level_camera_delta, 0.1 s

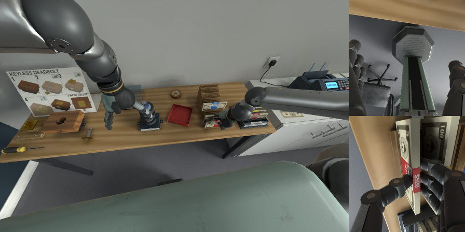R 274 606 371, -2 95 32, -11 -32 94, 5, tips 0 0 141, 23 23 150, 0 23 149, -23 23 150. L -168 365 245, 0 100 0, 98 0 18, 126, tips 0 76 145, 23 -74 147, 0 -74 147, -23 -74 147. Base. Camera 678, 0 82 58, 100 0 0

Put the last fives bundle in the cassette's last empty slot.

R501480500500500500495t500506497i500495499m500495499r500495499 L500500500 B500500500
